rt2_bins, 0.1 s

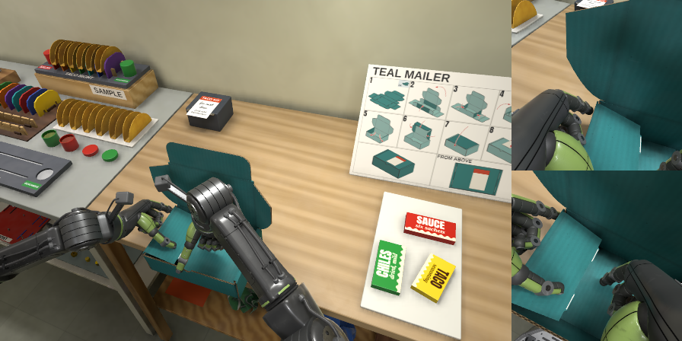R 440 5 907, -47 30 -83, 88 6 -48, 71, tips 15 -12 123, 15 104 124, 6 44 74, -10 41 66, -22 39 59. L 494 96 898, 28 -59 -76, -84 -53 10, 68, tips 18 9 122, 15 -105 124, 6 -43 73, -10 -40 66, -22 -39 59. Base. Camera 96 -328 1580, 65 31 -69, 36 -93 -7

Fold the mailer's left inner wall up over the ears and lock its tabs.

0 128 131 133 140 133 124 66 128 128 128 128 128 128 128 128 128 128 128 128 128 128 128 128 128 128 128 128 128 78 128 128 128 128 128 128 128 127 128 128 128 128 128 128 128 128 128 128
